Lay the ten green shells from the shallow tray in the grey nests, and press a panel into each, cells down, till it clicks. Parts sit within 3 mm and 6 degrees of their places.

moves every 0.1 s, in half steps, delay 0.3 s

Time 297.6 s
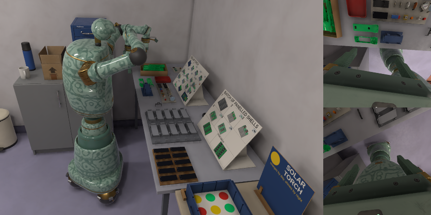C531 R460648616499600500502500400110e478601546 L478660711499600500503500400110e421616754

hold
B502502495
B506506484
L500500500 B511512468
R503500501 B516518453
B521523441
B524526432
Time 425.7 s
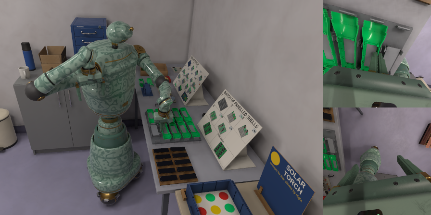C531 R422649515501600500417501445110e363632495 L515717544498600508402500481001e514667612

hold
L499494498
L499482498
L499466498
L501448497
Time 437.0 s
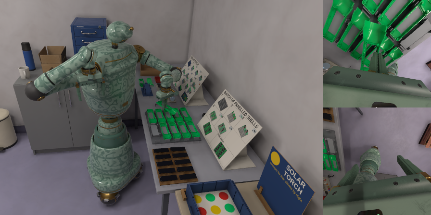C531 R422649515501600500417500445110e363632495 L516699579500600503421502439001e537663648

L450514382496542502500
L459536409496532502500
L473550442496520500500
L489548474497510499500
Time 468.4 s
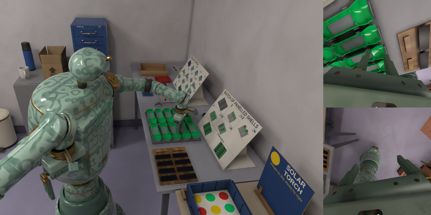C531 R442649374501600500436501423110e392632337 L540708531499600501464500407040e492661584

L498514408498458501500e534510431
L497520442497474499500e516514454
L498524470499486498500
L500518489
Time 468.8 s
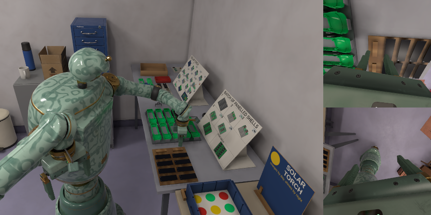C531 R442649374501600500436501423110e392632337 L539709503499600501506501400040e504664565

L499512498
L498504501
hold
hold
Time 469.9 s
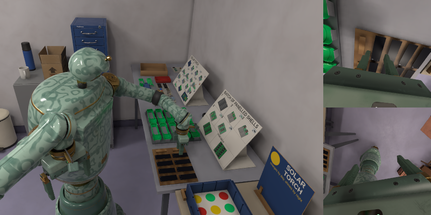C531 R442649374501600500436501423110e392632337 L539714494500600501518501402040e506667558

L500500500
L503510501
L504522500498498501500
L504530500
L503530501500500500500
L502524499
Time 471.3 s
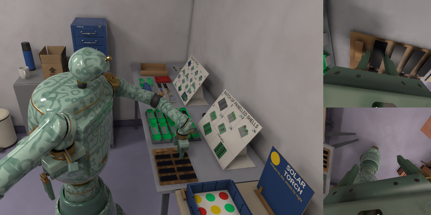C531 R442649374501600500436501423110e392632337 L540722495500600500519500402040e504671557

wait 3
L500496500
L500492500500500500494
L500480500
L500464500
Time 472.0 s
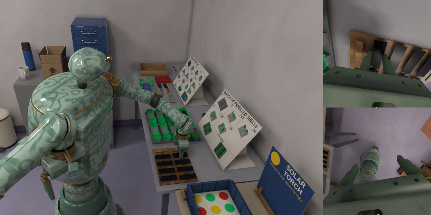C531 R442649374501600500436501423110e392632337 L540722495500600500519500402031e504671558

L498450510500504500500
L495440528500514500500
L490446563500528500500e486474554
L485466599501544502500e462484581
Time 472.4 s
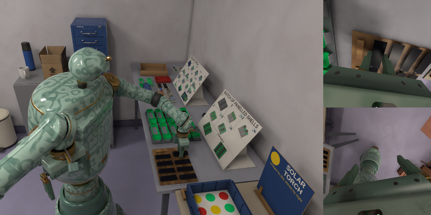C531 R442649374501600500436501423110e392632337 L540718495500600500519500402031e505669558

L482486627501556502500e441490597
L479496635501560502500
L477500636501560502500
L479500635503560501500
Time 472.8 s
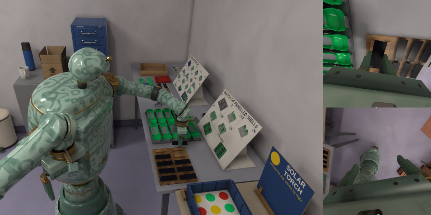C531 R442649374501600500436501423110e392632337 L538708507500600500500500400031e502663569

L479500637503562501500
L479500635503560501500
L479500635500560500500
L480498632500562500500
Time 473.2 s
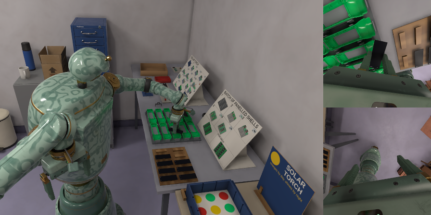C531 R442649374501600500436501423110e391632337 L534708534500600499458499409031e487659589

L480498632500562500500
L480498632500562500500
L482500623500556500500
L484502602502546499500
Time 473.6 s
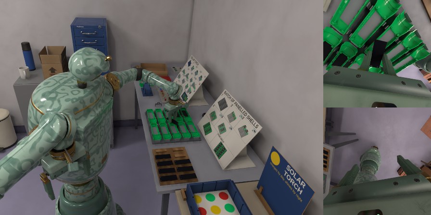C531 R442649374501600500436501423110e391632337 L530708562500600500424500436031e470645602

L488508575502534499500
L492514547502524499500
L495514524500514500500
L498508510
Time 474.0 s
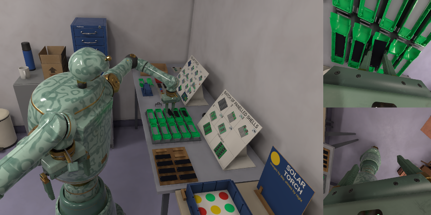C531 R442649374501600500436501423110e391632337 L527708587500600499405500469031e461628605

L499504503
hold
hold
hold
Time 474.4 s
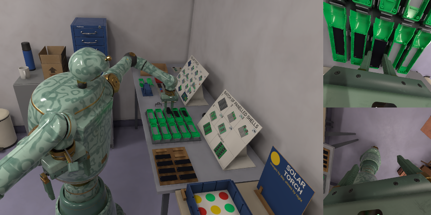C531 R442649374501600500436501423110e392632337 L526711594500600500402500481031e460627606

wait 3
L499500498
hold
hold
L500498500
L500500500
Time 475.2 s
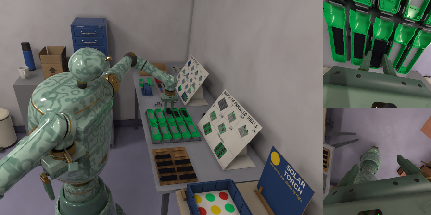C531 R442649374501600500436501423110e392632337 L526711594500600500402500481031e460627606

L501510502
L500522504
L499524503
L498516501
L498508501
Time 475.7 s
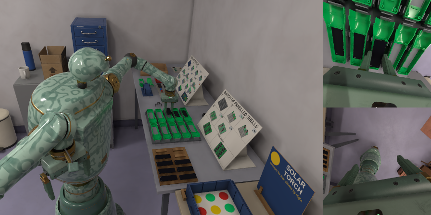C531 R442649374501600500436501423110e392632337 L526712594500600500402500481031e461628606

L500504500
hold
hold
hold
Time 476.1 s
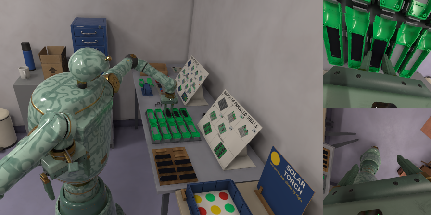C531 R442649374501600500436501423110e392632337 L526716594500600500402500481031e461629606

L500496500500500500510
L500496500500500500506
L500496500
hold
hold
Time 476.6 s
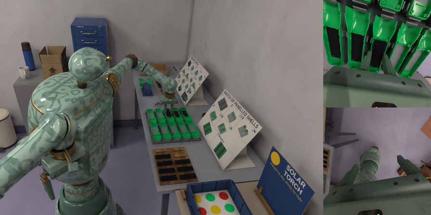C531 R442649374501600500436501423110e392632337 L526716594500600500402500481036e462630606

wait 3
L498500501500502500463
L498502501
L498508501
L500516500
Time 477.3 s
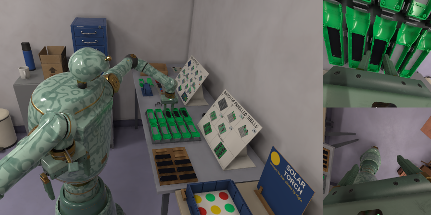C531 R442649374501600500436501423110e392632337 L526715594500600500402500481037e461629606

L500522500
L500520500
L498518501
L498522501501500502500
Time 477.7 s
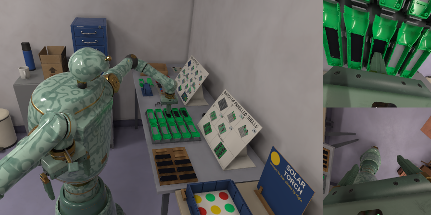C531 R442649374501600500436501423110e392632337 L526717594500600500402500482000e462630606

L498522501501500502500
L498516501
L498490501
L498466501
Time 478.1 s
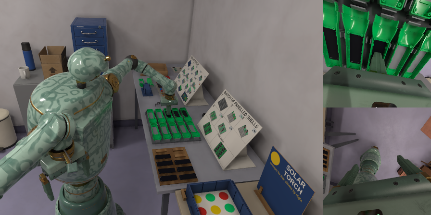C531 R441649374501600500436501423110e391632337 L526718594500600500402500481000e462631605

L500462500
hold
hold
L501500502
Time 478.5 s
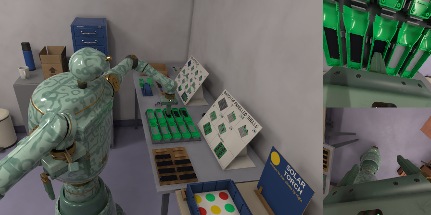C531 R442649374501600500436501423110e392632337 L526716594500600500402500481000e462629606

hold
hold
hold
L501498502
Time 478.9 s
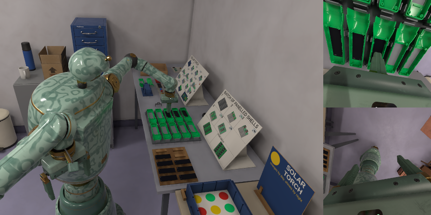C531 R442649374501600500436501423110e392632337 L526714594500600500402500481000e461628606

hold
hold
hold
L497490499500500500540
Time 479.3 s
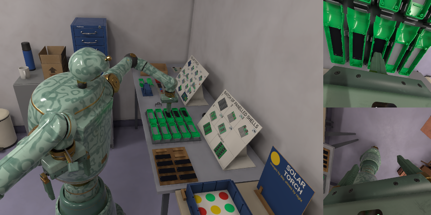C531 R442649374501600500436501423110e392632337 L526713594500600500402500481000e461628606

L498478496500498500500
L499472481500492500500
L496476458500482500500
L492484434500472500500
L489492413500462500500
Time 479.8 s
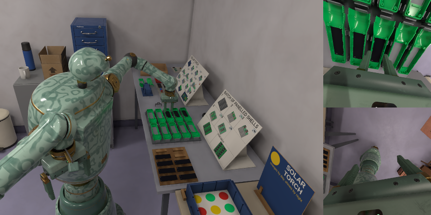C531 R442649374501600500436501423110e392632337 L526711594500600500402500481040e461627606

L490496394500454500500
L488500379500448500500
L488500373500444500500
L488500373497444499500
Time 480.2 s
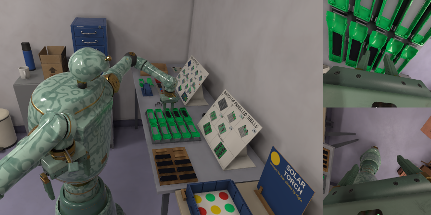C531 R442649374501600500436501423110e392632337 L524708582500600501407500463040e461627605

L488500373497444499500e554602469
L488502373498444501500e567594452
L489500370500444500500
L489500370500442500500
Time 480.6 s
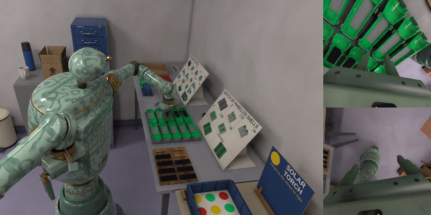C531 R442649374501600500436501423110e392632337 L522707556500600501428500431040e468643603

L487500371499442498500
L488500373497444499500
L488500373498444501500
L487502375498446501500e571518401
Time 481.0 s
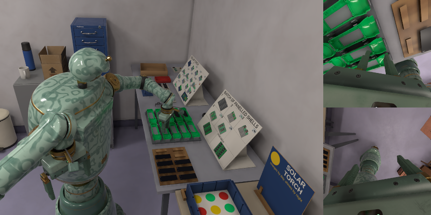C531 R442649374501600500436501423110e392632337 L519708529500600501461501408040e483660591

L487508393498452501500e553518410
L488516416497462499500e532518428
L493522448497476499500e514520455
L498524475498488501500
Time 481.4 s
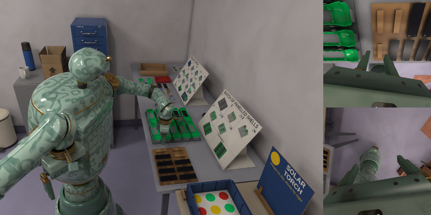C531 R442649374501600500436501423110e392632337 L516708503500600501499501400040e500665572

L499518492498494501500
L499510498
hold
hold
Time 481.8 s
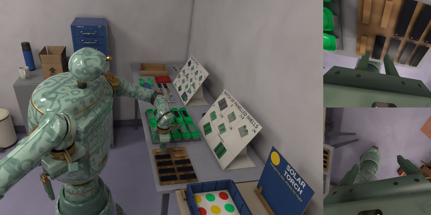C531 R442649374501600500436501423110e392632337 L515712490500600501518501402040e504669560

hold
L503514501
L505528502
L505536502
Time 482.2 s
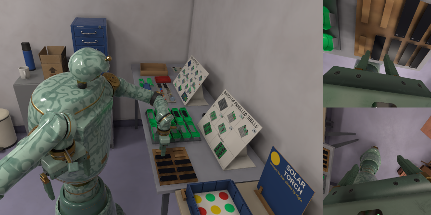C531 R442649374501600500436501423110e392632337 L515713490500600500519500402040e504670560

L503534503
L500528500
L500520500
L500512500
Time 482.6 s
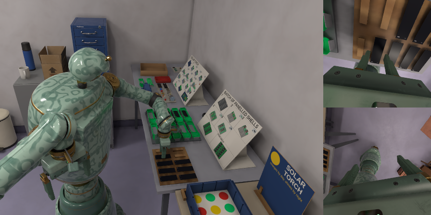C531 R442649374501600500436501423110e392632337 L516718490500600500519500402040e502673560

hold
hold
L500500500
hold
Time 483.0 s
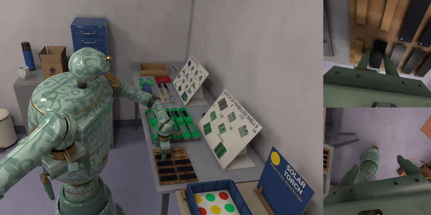C531 R442649374501600500436501423110e392632337 L516723490500600500519500402040e500676560

hold
L498500501500500500487
hold
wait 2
L500498500
